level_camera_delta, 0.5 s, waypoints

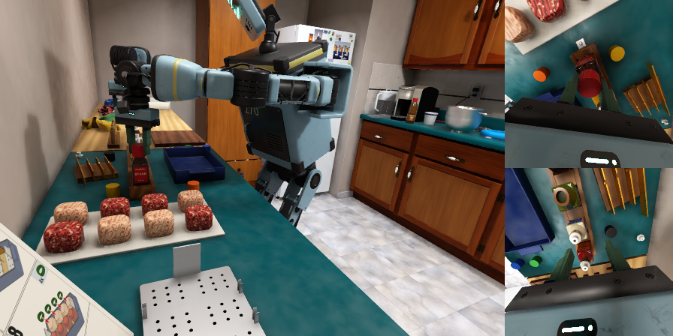R -465 188 1073, -2 100 1, -92 -2 -40, 58. L -312 236 789, 0 100 1, -97 0 24, 36. Base. Camera 378, 2 32 95, 100 -7 0

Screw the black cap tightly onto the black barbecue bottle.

R500500500 L500501499500584502494
